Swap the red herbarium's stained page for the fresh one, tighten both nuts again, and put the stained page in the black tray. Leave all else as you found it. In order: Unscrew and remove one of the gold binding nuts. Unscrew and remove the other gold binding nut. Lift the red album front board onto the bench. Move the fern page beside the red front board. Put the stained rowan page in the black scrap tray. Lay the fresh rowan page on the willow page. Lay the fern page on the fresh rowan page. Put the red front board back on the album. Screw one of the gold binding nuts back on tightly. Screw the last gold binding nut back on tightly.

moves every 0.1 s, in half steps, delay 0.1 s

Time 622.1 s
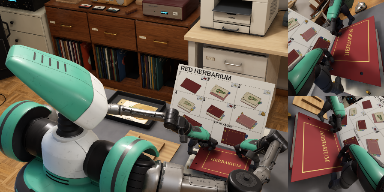C534 R582776526495600505450493587030t515516607i516578608m506544575r490540566l478539560e555713436 L543776545509600499402508482030t515484607i516422608m506456574r490460566l478461559e430717554

R446502516508498502500 L466494496506496498500
R448502516506498500500 L468496496i500499500
R462506512 L482502494502498498500
R476510510502500502500 L496506494
R484512508 L506508492
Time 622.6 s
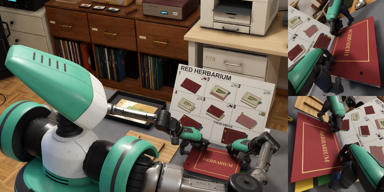C534 R574778529495600509449490585030t515516607i516578608m506544575r490540566l478539560e554714433 L534777546509599504402510481030t515484607i516422608m506456574r490460566l478461559e423718558

R486510506 L508506492500498500500t504498498
hold
hold
hold
hold
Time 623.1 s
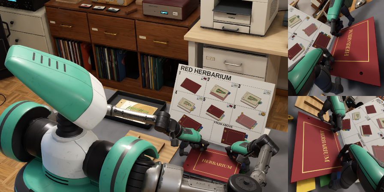C534 R573779529495599509449489585030t515516607i516578608m506544575r490540566l478539560e554714434 L534778546509600504402509480030t515484607i516422608m506456574r490460566l478461559e424719557

Lt505498498i500501500
Lt505499498
hold
Ri500500499
hold
R488488506 L506492494
R488482506 L506484494
R488482506t504501498i500500501
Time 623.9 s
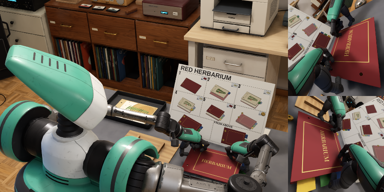C534 R573779529495599509449489585030t516516607i516578607m506544575r490540566l478539560e554714433 L534778547509600504402509480029t516484607i516422607m506456574r490460566l478461559e424718558

R488490506
Lt504499498
L508494492i500499500
hold
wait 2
R488498506502500500500 L506496492500500498500e506492498
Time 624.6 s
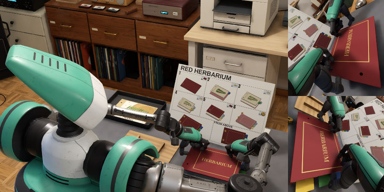C534 R573778529495599509449489585030t516516607i516578608m506544575r490540566l478539560e554714433 L534777546509600504402510480030t516484607i516422607m506456574r490460566l478461559e424718558

L508498492502500496500t503500498
R490500506502502498500t504502498 L508498494
R490502504 L508502492
R490506504 L508504494500500498500
R488508504 L506506492
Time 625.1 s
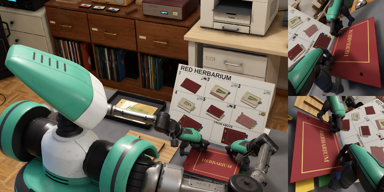C534 R574779529497599510449489585030t516516607i516578608m506544575r490540566l478539560e554714432 L535778546511599505403511481030t516484607i516422607m506456574r490460566l478461559e424718557

R488506506 L506504494
hold
hold
Rt503503497
Li500501500
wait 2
R488488506 L506492494t503499499
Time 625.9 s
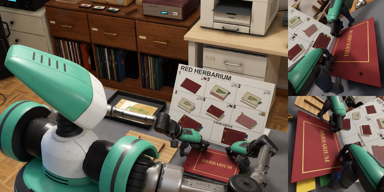C534 R574780529497599510449489585029t515516607i516578608m506544575r490540566l478539560e554714433 L535778546511599505403512481030t516484607i516422607m506456574r490460566l478461559e423718557

R490478506 L508482492i500500501
R504478504 L522480490
R518484500t504502498 L536482488
R528490498 L546488486t504498498
R528494498t504501498 L544490486i500500499
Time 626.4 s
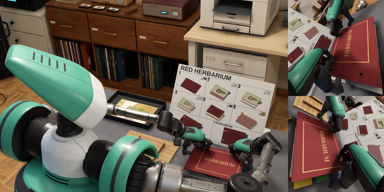C534 R578776528497599510449489585029t515517607i516578608m506544575r490540566l478539560e554713434 L540776546511599505403511481030t515485607i516422608m506456574r490460566l478461559e428717555

R514496502 L532492488
hold
R490494506 Lt504498498
hold
hold
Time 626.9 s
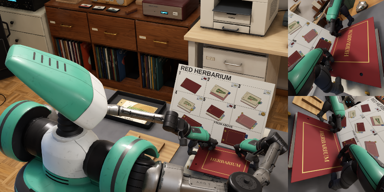C534 R581776527497599510449489585029t515516607i516578608m506544575r490540566l478539560e555714435 L543775545511599505403512481030t515484607i516422607m506456574r490460566l478461559e431717553

Rt505501498
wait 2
R470500508 L488496498t504498498
R452504512 L470500500498500500500
R446506512 L464504502
R456506512500502502500e502494492 L474504500e480498514
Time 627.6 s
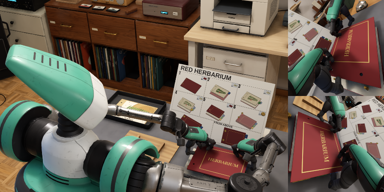C534 R577777528497599510449489585030t516516607i516578608m506544575r490540566l478539560e554714433 L538776546511599505402511481030t515484607i516422607m506456574r490460566l478461559e426718556

R470506508 L488502496
L500498494
R488498504t504502498
R488496504500500502500
hold
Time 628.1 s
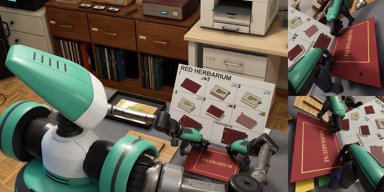C534 R574778529496599510450489586030t516516607i516578608m506544575r490540566l478539560e555713432 L535777547511599504402511481030t515484607i516422607m506456574r490460566l478461559e424718558

Rt503502498
hold
Lt504498499
R490498506
R490502506 L508498494500500500500
R490504506 L508502494
R490506504 L508504492
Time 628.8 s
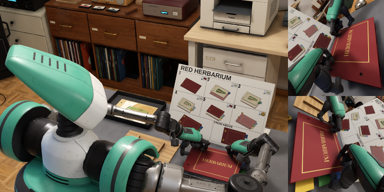C534 R574779529496599510450489586030t515516607i516578608m506544575r490540566l478539560e554713433 L535778547510599504402511481030t515484607i516422607m506456574r490460566l478461559e424718557

R490506506t504502497 L506504492
R490504506 L506502494
hold
hold
hold
hold
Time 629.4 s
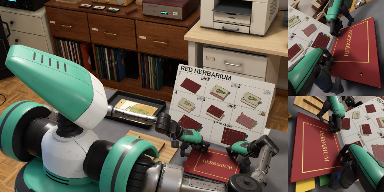C534 R574780529496599510450489586029t515516607i516578608m506544575r490540566l478539560e554714433 L535779547510599505402511481030t515484607i516422607m506456574r490460566l478461559e424719557

R488502504 L506502492t504498498
R488508504 L506506492
R488508506
Rt504501498 L506500494
R488498506
hold
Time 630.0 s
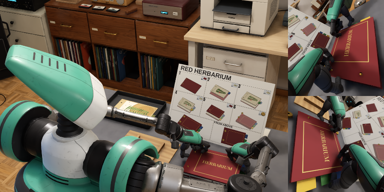C534 R574781529496599510449489586029t515516607i516578608m506544575r490540566l478539560e554715434 L535781547510599504402511481029t515484607i516422607m506456574r490460566l478461559e424720557

hold
Rt504501498
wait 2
R492498504 L502494494
R496496502 L498492496t504499499
R500494500 L496492498i500500501
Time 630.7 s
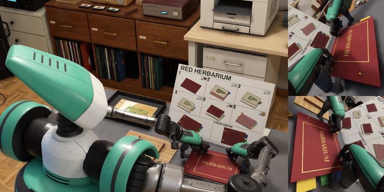C534 R574781529496599510449489586029t516516607i516578608m506544575r490540566l478539560e554715434 L535780547510599504402511481029t516483607i516422607m506456574r490460566l478461559e424720557

R502494500 L494492500
R508492498 L490492502
R512492494t500499499 L488492504t501500499
Rt498498500 L490494504t500501499
Rt497498501 Lt498501500
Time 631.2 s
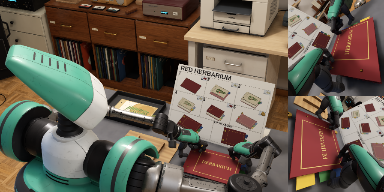C534 R576780528496599510450489586028t518518606i516578608m506544575r490540566l478539560e554714434 L533779547511599504402511481028t519482606i516422608m506456574r490460566l478461559e421719558

R500498500 Lt497502501
hold
L498500498
L494500486
L488500472
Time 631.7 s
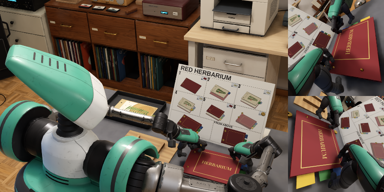C534 R576780528496599510450489586029t516516607i516578608m506544575r490540566l478539560e554714434 L532779547511599504402511481030t516484607i516422608m506456574r490460566l478461559e421719559

L486498464
L484500464
L488506472e498502502
L492510484
L498508494
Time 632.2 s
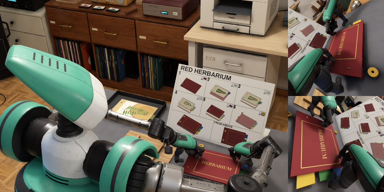C534 R576780528496599510450489586029t516516607i516578608m506544575r490540566l478539560e554715433 L529780539511599505403512481030t516484607i516422608m506456574r490460566l478461559e420721559

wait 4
L500502500
L500502502
L502504502
hold
L500504502i500499500
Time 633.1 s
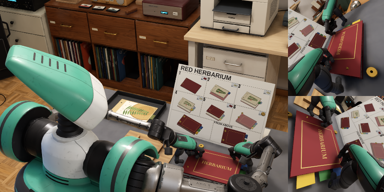C534 R576780528496599510450489586029t516516607i516578608m506544575r490540566l478539560e554714433 L529780539511599504403512481030t516484607i516423607m506456574r490460566l478461559e420721559

hold
hold
L500502502
Li499498501
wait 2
Li500500501
Li500501500
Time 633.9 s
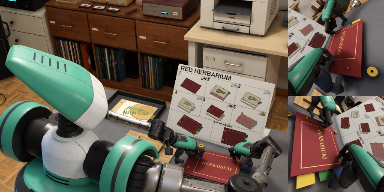C534 R576780528496599510450489586029t516516607i516578608m506544575r490540566l478539560e554714433 L529781540511599504402511481031t516484607i516421608m506456574r490460566l478461559e420721559

R500490500 L500490500
R500476500 L500476500
R498458500502500502500 L502458504500500498500
R496444500508498506500 L506442512500500492500
R496438502514498510500 L510436520502500484500
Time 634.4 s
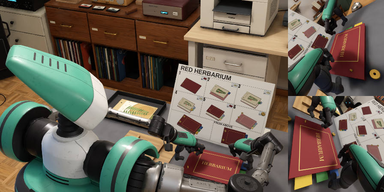C534 R576773528494599513450486585029t516516607i516578608m506544575r490540566l478539560e555712432 L530773541513599504403513481030t516484607i516422608m506456574r490460566l478461559e419718560

R494440502518498514500 L514438528502500476500
R494450502518496514500 L514448530502500476500e478492510
R496462502516496512500 L512460526502500480500
R498476504510498508500 L508474516502500488500
R498492500504500504500
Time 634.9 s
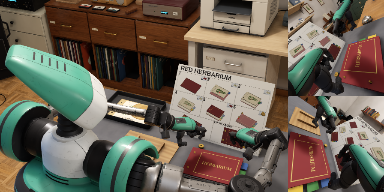C534 R575761529484595526450470581029t516516607i516578608m506544575r490540566l478539560e554711429 L534761547529595506406530481030t516484607i516422608m506456574r490460566l478461559e414716562

L500496500500500498500
R500500500
L500500500
Lt500500501i500499502m500500501
Lt501504508i501494510m499499512
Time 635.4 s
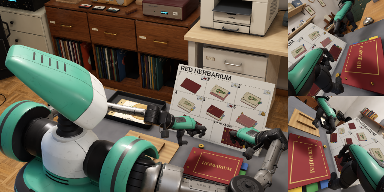C534 R575761530484595526450469581029t516516607i516578608m506544575r490540566l478539560e554711429 L534761547530595506407531481030t516484607i516422608m506456574r490460566l478461559e414717562

Lt501513515i503482516m499489533
Lt497522514i507477513m499461546
Lt499522508m501441537
Li505495502m501449517
Li502500501m501476502
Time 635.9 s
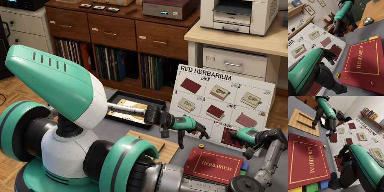C534 R575761530484595526450469581029t516516607i516578608m506544575r490540566l478539560e554711429 L534761547530595506407531481095t515510624i523396625m506403626r490460566l478461559e414717562

Lt500503499i501498499m501491499
Li500497499
Lm500497500
hold
R498500502 L496498502
R494500506 L494498504500498500500 B500499498
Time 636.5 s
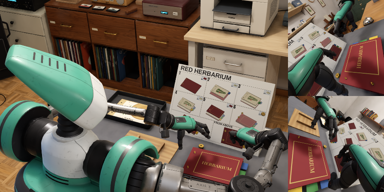C534 R575761530484595526450469581029t516516607i516578608m506544575r490540566l478539560e554711429 L534761547530595506407531481096t515512623i524394624m506394625r490460566l478461559e414717563

R490498510500498500500 L490500506 B500498496
R490498512 L488500508500498500500 B501498494
R488500516500496500500 L484500512500496500500 B501498492
R482500522500496500500 L480500516500496500500 B501497490
R476500526500494500500e502500518 L476500520500496500500 B501496488
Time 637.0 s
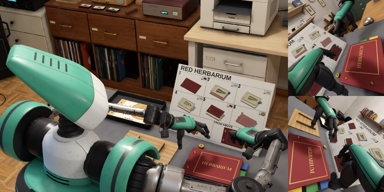C534 R574761530484595526450469581029t516516607i516578608m506544575r490540566l478539560e555712429 L534761547530595506407531481096t515512623i524394624m506394625r490460566l478461559e414717564

R476498528500494500500 L472498520500494500500 B502495486
R474498532500494500500 L468500522500494500500 B502495484
R470500536500494500500 L466502524500494500500 B502494483
R466500538500492500500 L464500528500492500500e466494510 B502494482
R464498540502492500500 L460498530500492500500 B503493481
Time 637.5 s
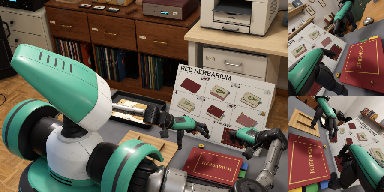C534 R574761530484595526450469581029t516516607i516578608m506544575r490540566l478539560e557714428 L533761547531595506407531481096t515512623i524394624m506394625r490460566l478461559e415718567

R462498544502492500500 L458498532500492502500 B503493479
R460500546500492500500 L454502532500490502500 B503492477
R460500548500490500500 L454500532500490500500 B502492477
R458498548500490500500 L452498534500490500500 B503492476
R454498550500490500500 L450500536500490500500 B503492475
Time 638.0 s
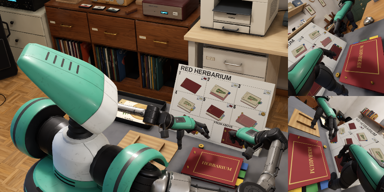C534 R574761530483595526450469581029t516516607i516578608m506544575r490540566l478539560e558716427 L533761547531595507407531480096t515512623i523394624m506394625r490460566l478461559e416717570

R454498552500490498500e500500542 L448500538500490500500e448490508 B503492475
R454500554500490500500e500498546 L450502538500490502500 B503491475
R454498554500490500500 L450498538500490502500 B503491474
R454500552500490500500 L448500536500490500500 B503491474
R454500552502490500500 L448500536500490500500 B503492475
